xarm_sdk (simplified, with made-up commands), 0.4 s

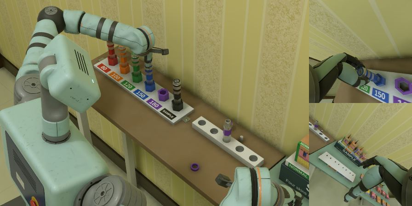R 317 -471 329, 0 0 -100, 100 0 0, 81, tips 13 -10 103, 18 89 104, 3 90 105. L 528 339 123, 0 1 -100, -56 -83 -1, 24, tips 12 -21 105, 20 -57 105, 5 -57 106. Base. Camera -212 -875 1237, 39 63 -67, 82 -57 -5
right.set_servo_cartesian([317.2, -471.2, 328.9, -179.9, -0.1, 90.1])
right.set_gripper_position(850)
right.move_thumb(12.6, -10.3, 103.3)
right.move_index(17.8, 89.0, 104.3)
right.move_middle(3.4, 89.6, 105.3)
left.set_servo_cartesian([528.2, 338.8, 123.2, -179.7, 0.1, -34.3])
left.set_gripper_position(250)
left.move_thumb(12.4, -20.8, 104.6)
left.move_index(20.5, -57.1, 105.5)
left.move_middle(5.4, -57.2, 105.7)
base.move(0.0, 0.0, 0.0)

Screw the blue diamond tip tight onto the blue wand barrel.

right.set_servo_cartesian([316.9, -471.2, 328.9, -179.9, -0.1, 90.1])
left.set_servo_cartesian([528.4, 338.1, 122.7, -180.1, -0.1, -50.1])
left.set_gripper_position(54)
left.move_thumb(14.4, -39.6, 98.9)
left.move_index(19.0, -48.2, 102.5)
left.move_middle(5.4, -48.3, 102.1)
base.move(0.1, -0.1, 0.0)
